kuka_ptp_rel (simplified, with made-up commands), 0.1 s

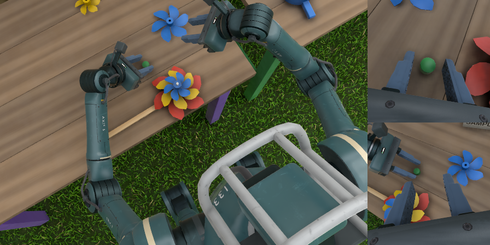R joints 53 19 -29 110 -129 95 7, 525 -53 224, 49 51 -71, 72 -69 0, 40. L joints 37 18 -25 81 -115 76 -45, 567 79 28, 25 -68 -69, -93 -36 2, 40. Torso joints 262. Base. Camera 132 137 1119, 20 -9 -98, -40 -92 0

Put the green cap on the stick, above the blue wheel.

L: PTP_REL {A1 0.02, A2 -0.12, A3 -0.08, A4 -0.46, A5 0.04, A6 -0.19, A7 -0.30}
L: GRIP(0.0)
